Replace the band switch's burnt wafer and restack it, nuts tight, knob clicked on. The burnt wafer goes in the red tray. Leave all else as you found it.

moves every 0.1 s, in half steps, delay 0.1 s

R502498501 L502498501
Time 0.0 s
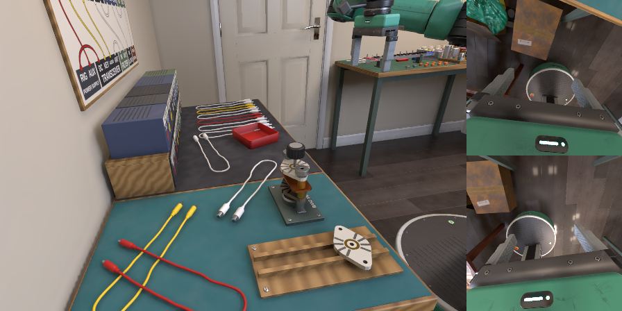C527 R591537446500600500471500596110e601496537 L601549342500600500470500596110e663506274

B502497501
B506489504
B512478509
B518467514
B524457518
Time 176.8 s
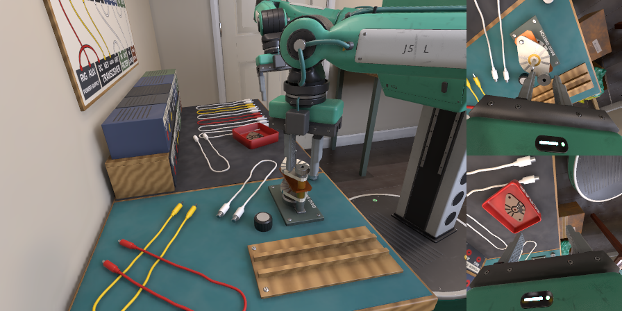C527 R530557454505596474599499517079e533496561 L528564356500600499591499458033e614514322

L502498501500384500500
L502498501499382502500
L502498501499384502500e494500504
L503498499499384502500
L502496501499384502500
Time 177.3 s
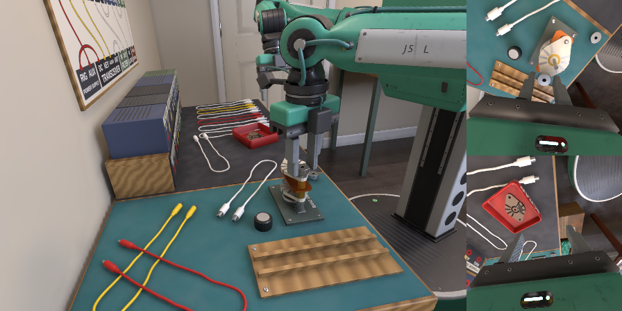C527 R530557454505596474599499517079e533496561 L528564356501600499582500557033e614514322

L503498499500382500500e497500501
L503498499500384500500
L502498501499382502500
L504500502499384502500e494502504
L502498501499384502500
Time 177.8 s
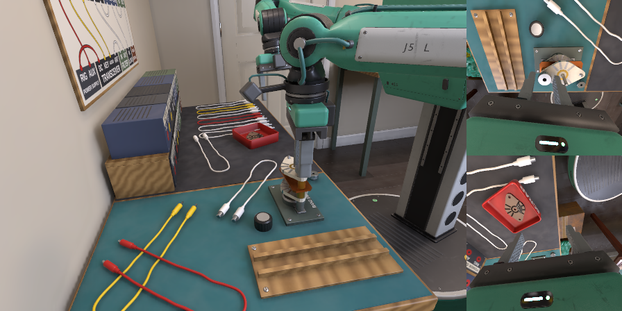C527 R530557454505596474599499517079e532495561 L528564356501600499492501600033e614514322

L503496499499384502500
L502496501499382502500e497496503
L502498501500382500500
L502498501500384500500
L503498499499384502500
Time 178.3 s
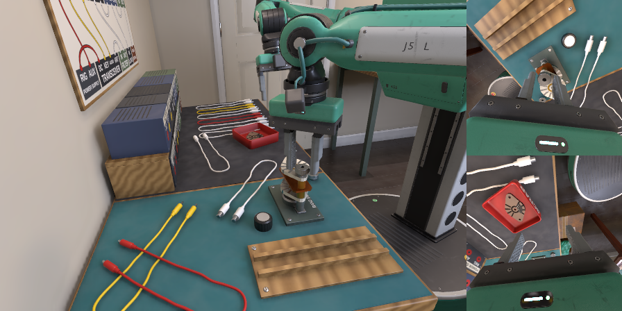C527 R530557454505596474599499517079e533496561 L528563356501600499410501543033e614513323

L503498499499386502500e500498500
L502498501499386502500
L502498501499384502500
L502500501499398502481e494502504
L503498499500476500500
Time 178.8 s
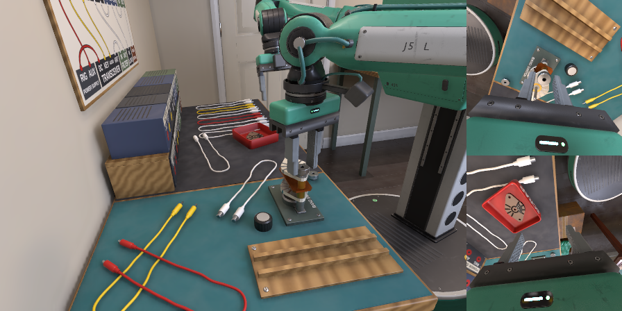C527 R530557454505596474599499517079e533495561 L528564356501600499417500444033e614514322

L502496501500560500500
L503496499500606500500e497502501
L503496499501618498500
L503496499501618498500e499498502
L502496501501616498500
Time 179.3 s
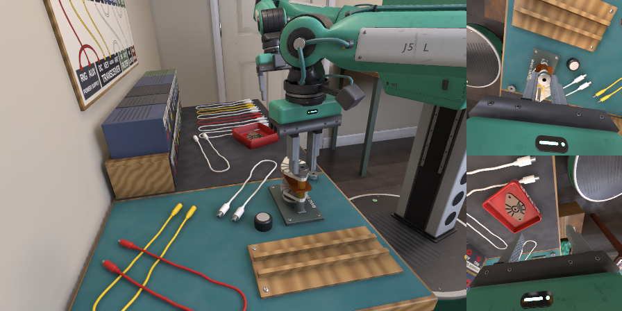C527 R530557454505596474599499517079e533494561 L528564356501600499402500482023e614514322

L502496501501616498500
L502496501501616498500e497498503
L503496499501618498500
L503496499501618498500
Re499502497 L503496499499616497500e494500504
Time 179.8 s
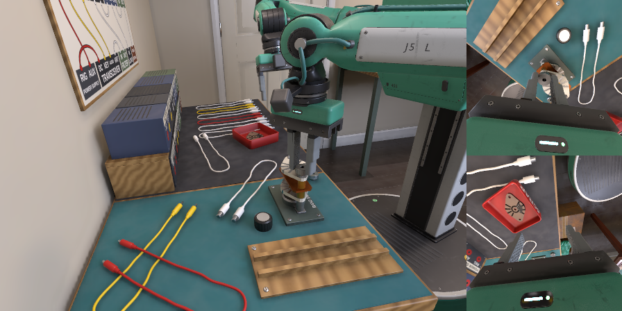C527 R530557454505596474599499517079e533495561 L528564356500600499435501576023e614514322

L502496501499616497500
L502496501501614498500
L502496501501618498500e499500502
L503496499500618500500
L503496499500618500500
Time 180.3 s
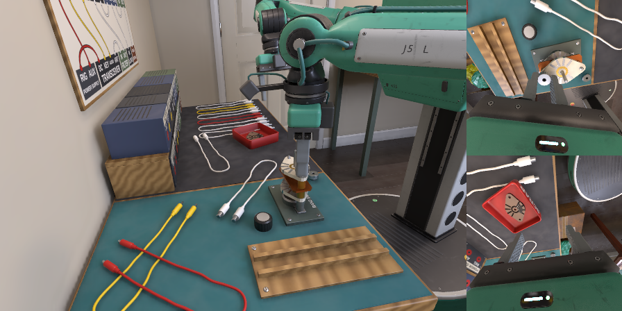C527 R530557454505596474599499517079e533495561 L528564356501600499533501594023e614514322

Re499502497 L503496499501616498500e497500503
L503496499501616498500
L503496499500616500500
L503496499501616498500e497500503
Re497508497 L503496499501616498500
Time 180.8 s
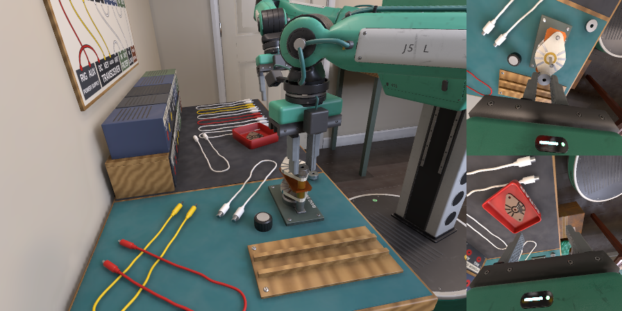C527 R530557454505596474599499517079e533494561 L528564356500600499598500519023e614515322

L503496499501616498500
L503496499501618498500e497500503
L503498499501616498500
L503496499499614497500
L503496499498616499500e497500503
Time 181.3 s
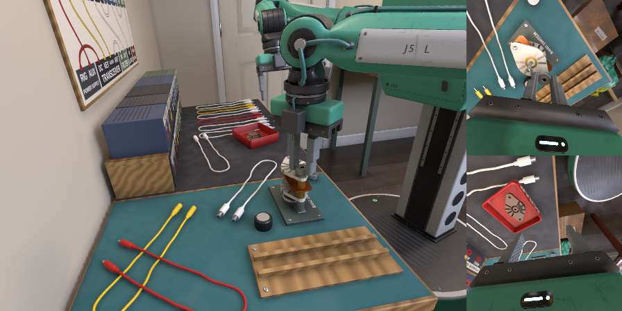C527 R530557454505596474599499517079e533495561 L528564356500600499566499425023e614515322

L502496501500618500500
L503496499501608498500
L503496499500570500500e494496504
L503496499500528500500
hold
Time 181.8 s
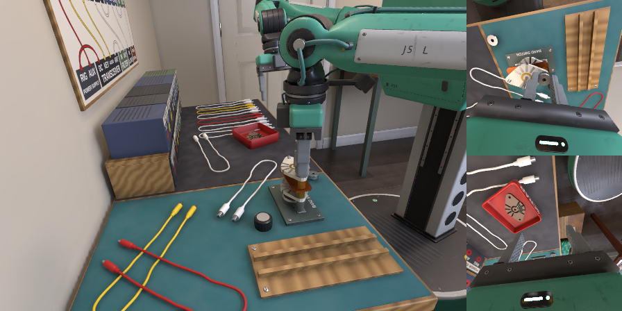C527 R530557454505596474599499517079e533495561 L528564356501600499480499402023e614515322

hold
L502496501500454500510
L502496501499408502500
L502498501497384501500e499500502
L503500499498384499500
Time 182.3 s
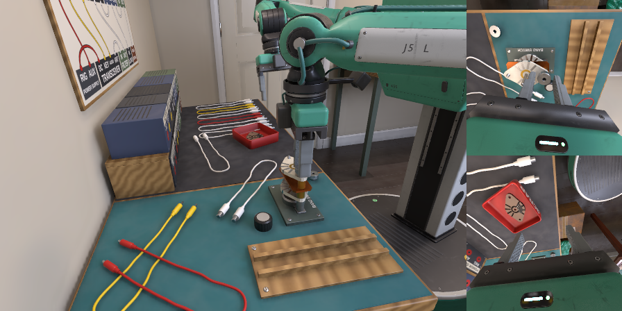C527 R530557454505596474599499517079e533496561 L528563356500600499509499400033e614515322

L502498501500384500500
L502500501499384502500e497498503
L503500499499382502500
L503498499499384502500
L504498502499382502500
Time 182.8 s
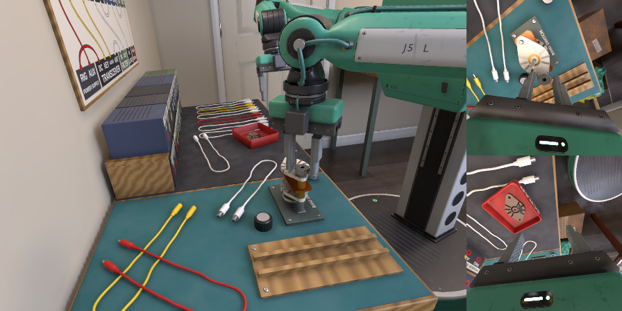C527 R530557454505596474599499517079e533496561 L528564356501600499590499457033e614514322

L504498502500384500500e497496503
L502498501500384500500
L500496500497382501500
L502500501497382501500
L503498499499384502500e500502500
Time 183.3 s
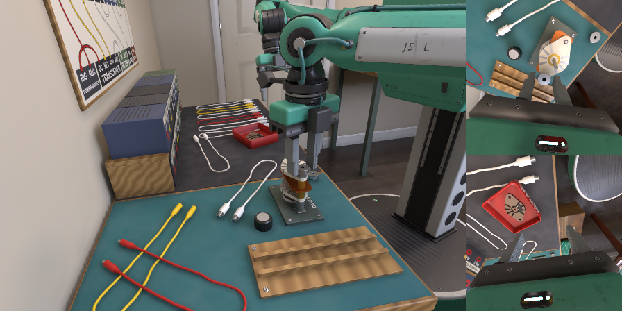C527 R530557454505596474599499517079e533496561 L528564356501600499582500557033e614514323

L503498499499386502500
L502498501499384502500e497498503
L504500502500382500500
L502496501499382502500
L502496501499382502500e497500503
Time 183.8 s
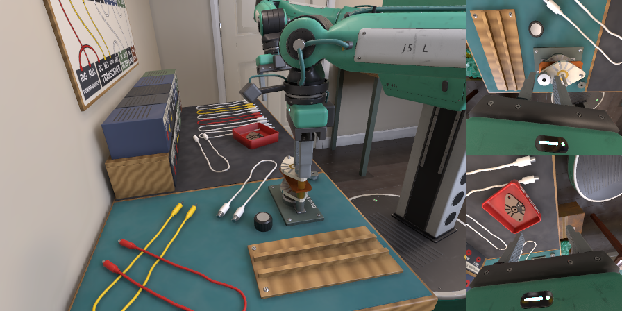C527 R530557454505596474599499517079e533495561 L528564356501600498493502600033e614514323

L503500499499384502500
L503498499499384502500e497494503
L502498501499384502500
L502496501499384502500
L502498501499382502500
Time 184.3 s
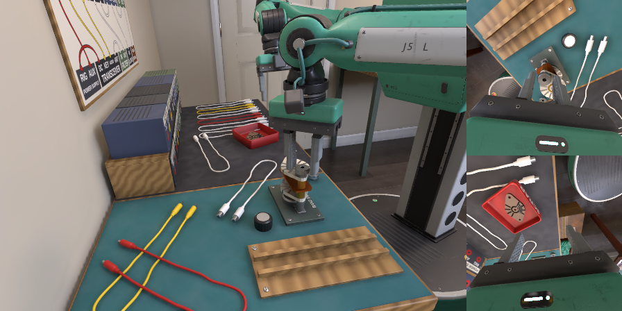C527 R530557454505596474599499517079e533496561 L528564356501600498410502543033e614513323

L503500499499384502500e497502501
L503500499499384502500
L502498501499384502500e497494503
L504500502499400502481
L502496501499478502500
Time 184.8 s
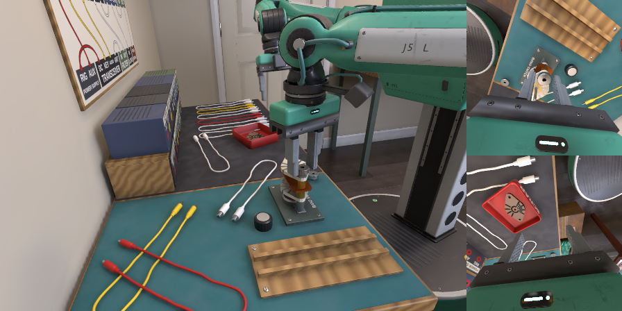C527 R530557454505596474599499517079e533496561 L528564356501600499418500443033e614513323

L503496499500560500500
L503496499501606498500
L502496501501618498500e497500503
L502496501503618499500
L502496501503618499500
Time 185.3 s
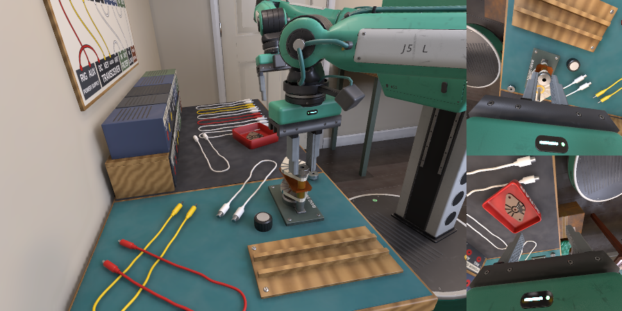C527 R530557454505596474599499517079e533496561 L528564356501600498402500482024e614514322

L503496499501616498500e497498503
L503496499501616498500
L503496499501616498500
L503496499501618498500e497500503
L502496501499616497500
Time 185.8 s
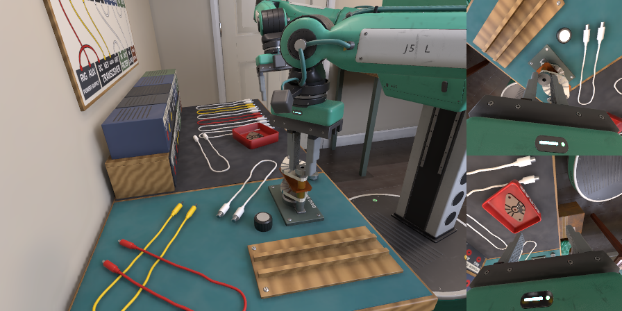C527 R530557454505596474599499517079e533496561 L528564356500600499435501576024e614514322

L502496501499614497500
L502496501501616498500
L502496501500618500500e494498504
L502496501500618500500
L502496501501616498500
